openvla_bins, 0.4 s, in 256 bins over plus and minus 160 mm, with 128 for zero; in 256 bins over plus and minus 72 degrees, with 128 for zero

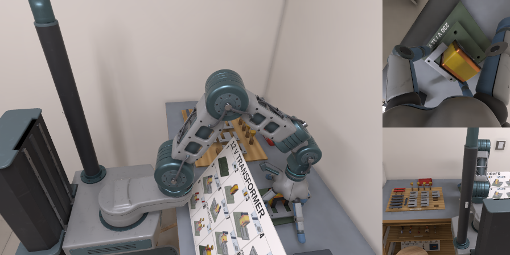R 308 269 847, -2 80 60, 99 -7 14, 100, tips 0 -60 157, 124 0 138, 0 60 158, -124 0 138. Base. Camera 764, 2 -80 -60

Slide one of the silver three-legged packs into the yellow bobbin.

128 130 130 128 128 128 161 128 128 128 128 128 128 128 128 128 128 128 128 128 128 128
